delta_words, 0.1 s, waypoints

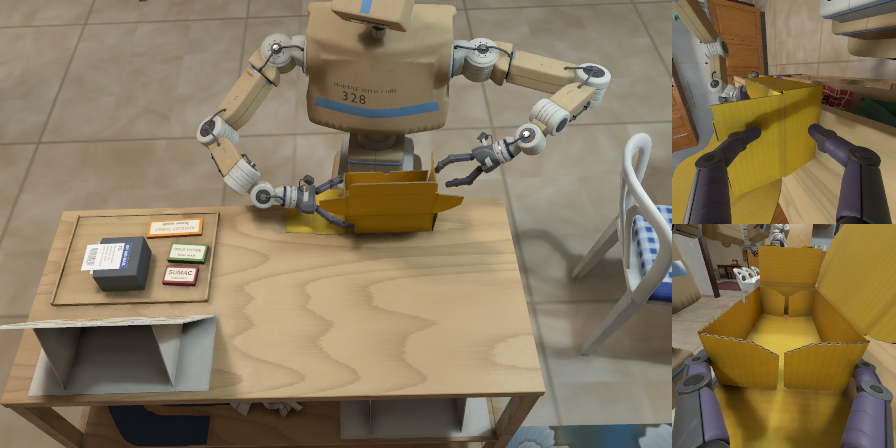R -14 1282 1001, 97 24 4, 4 0 -100, 126, tips 0 -85 140, 0 79 143. L 244 1226 1039, -86 51 -5, 51 86 3, 54, tips 0 36 146, 0 -35 147. Base. Camera 2163, -3 81 59, 100 4 0

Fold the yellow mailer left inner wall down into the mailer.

R down 3 away 1 tipaway 0t500535511i500449509 L left 7 up 4 near 4 cw 1 tipright 3 open 1t500500500i500498501 B500500500
